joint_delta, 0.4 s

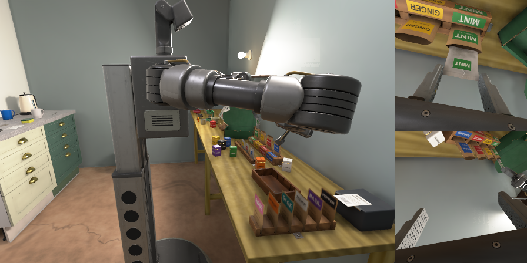R joints 86 41 -104 112 -9 -11 103, 580 -44 250, 43 81 -41, -78 56 28, 110. L joints 87 57 -85 89 -73 -15 120, 619 460 192, 40 3 -92, -3 100 2, 56. Torso joints 770. Base. Camera 116 -837 483, 7 96 -28, 100 -7 -1

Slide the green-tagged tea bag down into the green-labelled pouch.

R500500500500501501500500 L446500494489559478477499 B500500500
